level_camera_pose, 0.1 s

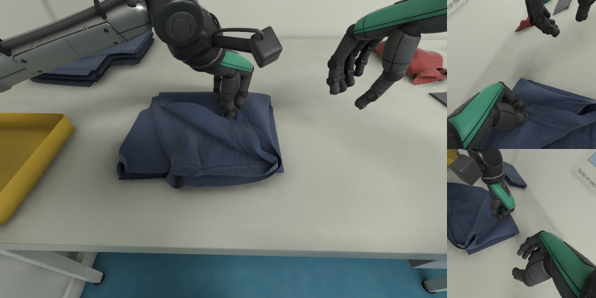R 190 172 262, 0 100 -1, -50 1 87, 26, tips 14 26 125, 20 67 125, 4 67 126, -13 68 121, -28 70 109. L 19 250 320, -1 100 1, -58 0 -82, 0, tips 15 -40 125, 21 -51 126, 4 -50 125, -12 -47 122, -28 -49 109. Base. Head 0 26. Camera 1072, 0 75 66, 100 0 0
R547543316500600499450501587026t500500500i500500500m500500500r500500500l500500500 L505562330499600501442500418000t500500500i500500500m500500500r500500500l500500500 B500500500 E500500

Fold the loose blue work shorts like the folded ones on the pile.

R547543316500600499450500587027i500501500 L504559329t505465482i498521490m501509495l500499500
